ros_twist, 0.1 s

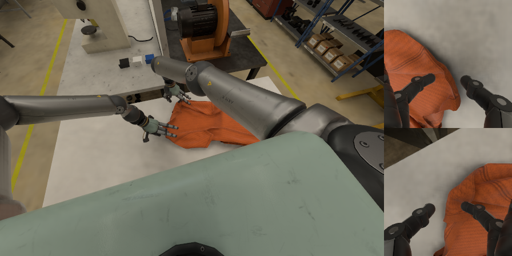R 665 -62 55, -1 -3 -100, -38 -92 3, 40, tips 0 -30 145, 23 99 133, 0 28 146, -23 101 130. L 456 62 44, -15 -39 -91, 34 84 -42, 39, tips 0 29 145, 23 -97 134, 0 -28 147, -23 -102 130. Base. Camera 117 -17 739, 42 -13 -90, -29 -96 0

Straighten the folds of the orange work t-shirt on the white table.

right_twist: {linear: {x: -0.005, y: -0.017, z: 0.065}, angular: {x: 0.12, y: -0.12, z: 0.00}}
right_gripper: {position: 0.040}
right_thumb: {thumb_x: 0.000, thumb_y: 0.000, thumb_z: 0.000}
right_index: {index_x: 0.000, index_y: 0.007, index_z: -0.010}
right_middle: {middle_x: 0.000, middle_y: 0.000, middle_z: 0.000}
right_ring: {ring_x: 0.000, ring_y: 0.000, ring_z: 0.000}
left_twist: {linear: {x: 0.005, y: 0.007, z: 0.018}, angular: {x: 0.00, y: 0.00, z: 0.00}}
left_gripper: {position: 0.040}
left_thumb: {thumb_x: 0.000, thumb_y: 0.000, thumb_z: 0.000}
left_index: {index_x: 0.000, index_y: 0.000, index_z: 0.000}
left_middle: {middle_x: 0.000, middle_y: 0.000, middle_z: 0.000}
left_ring: {ring_x: 0.000, ring_y: 0.000, ring_z: 0.000}
cmd_vel: {linear: {x: 0.000, y: 0.000}, angular: {z: 0.00}}
